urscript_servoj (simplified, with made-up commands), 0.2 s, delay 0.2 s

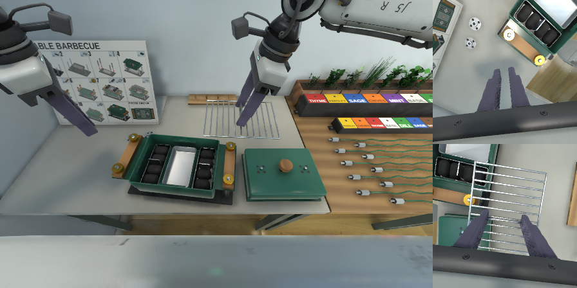R joints 104 33 -96 97 -72 77 -25, 470 -72 984, 2 25 -97, 100 -4 1, 64. L joints 101 67 -82 114 -78 105 -1, 390 310 1013, 0 0 -100, -77 -64 0, 16. Torso joints 336. Base. Head 0 55. Camera 142 0 1294, 57 0 -82, 0 -100 0
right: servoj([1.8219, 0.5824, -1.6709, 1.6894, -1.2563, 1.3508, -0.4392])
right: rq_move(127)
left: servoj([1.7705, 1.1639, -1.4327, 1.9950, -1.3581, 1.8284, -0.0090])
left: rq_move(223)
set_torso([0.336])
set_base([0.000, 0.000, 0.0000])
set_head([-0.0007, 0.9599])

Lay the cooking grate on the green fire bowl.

right: servoj([1.8531, 0.3817, -1.6461, 1.7975, -1.2852, 1.2781, -0.0927])
right: rq_move(147)
left: servoj([1.7707, 1.1652, -1.4324, 1.9961, -1.3581, 1.8277, -0.0090])
set_base([0.000, 0.000, -0.0003])
